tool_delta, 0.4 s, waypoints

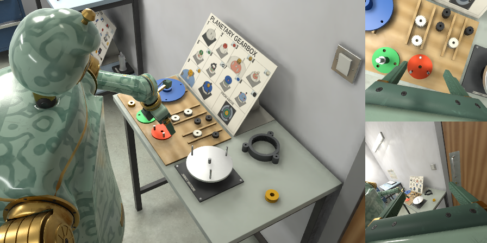R 140 549 267, 32 7 94, 94 6 -33, 110. L -62 999 1051, 28 94 21, 57 1 -82, 92. Base. Camera 1867, 0 69 73, 100 0 0

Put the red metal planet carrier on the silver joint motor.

R500500500 L500485508500500500500 B500500500
